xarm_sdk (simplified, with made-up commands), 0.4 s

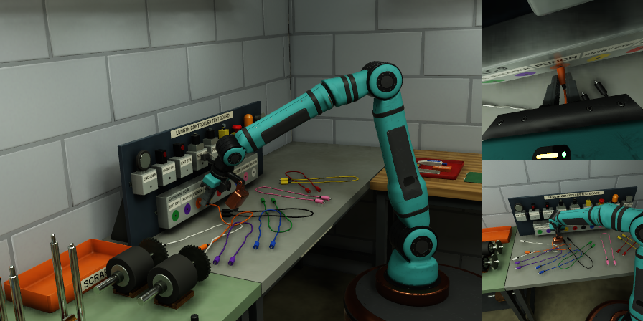R 604 501 66, 50 10 -86, 20 -98 0, 13. Camera -694 1761 668, 64 -72 -25, -75 -65 -5
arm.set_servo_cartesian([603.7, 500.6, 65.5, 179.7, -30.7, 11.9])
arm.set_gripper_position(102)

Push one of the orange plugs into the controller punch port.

arm.set_servo_cartesian([608.6, 501.0, 65.9, 179.9, -31.1, 12.3])
arm.set_gripper_position(0)
